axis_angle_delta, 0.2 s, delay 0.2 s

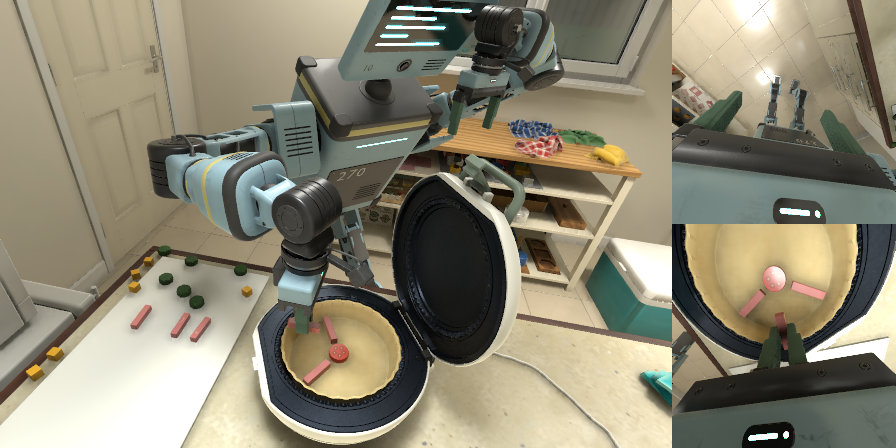R 537 -430 113, 1 0 -100, 72 -70 0, 11. L 352 101 311, 0 0 -100, 0 -100 0, 110. Base. Camera 896 -635 571, -69 48 -55, 53 84 7

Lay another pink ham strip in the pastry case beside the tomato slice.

right position: 0.7 0.6 0.0; rotation: 0.35 -0.91 -0.23 0.4; gripper: 1.0
left position: 0.0 0.0 0.0
base: 0.0 0.0 0.0
